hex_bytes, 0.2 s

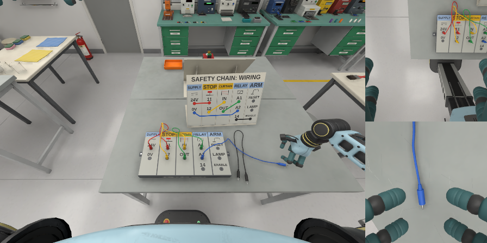R 469 590 256, -6 100 3, 33 0 95, 37, tips 19 -26 111, 19 26 111, -19 26 111, -19 -27 111. L -271 56 341, 0 100 0, 100 0 0, 112, tips 19 66 131, 19 -66 131, -19 -66 131, -19 66 131. Base. Head 0 53. Camera 1525, 0 80 60, 100 0 0

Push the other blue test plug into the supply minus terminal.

7D17E884E8097D374CAB6800800800800800800800800800800800800800800800800800800000800800800800800800800800800800800800800800800800800
